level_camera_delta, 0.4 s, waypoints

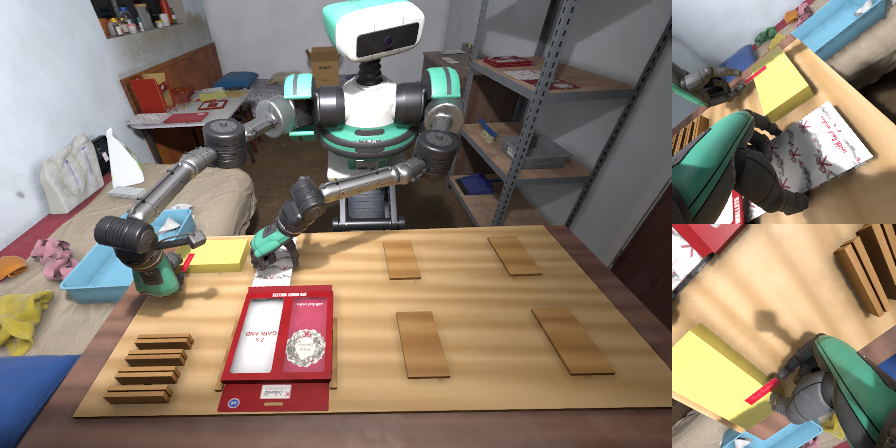R -381 485 492, -21 51 83, 0 85 -52, 10, tips 15 30 124, 15 65 125, 6 44 74, -10 40 66, -22 39 59. L -171 512 529, 1 100 7, 100 -2 0, 56, tips 15 0 124, 15 -96 125, 6 -44 67, -10 -41 60, -22 -40 54. Base. Camera 542, -3 60 80, 100 5 0

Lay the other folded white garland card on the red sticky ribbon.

R499512509499500500502t500499500i500501500m500500501r500500500l500500500 L499504491497500501485t500493501i500506501m500500500r500500500l500500500 B500500500
